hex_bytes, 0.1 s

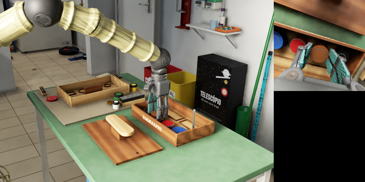R 87 578 1205, -1 100 -1, -52 0 85, 54. Camera 633, 0 37 93, 100 0 0

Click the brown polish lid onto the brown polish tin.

7FD8008288008008009AC
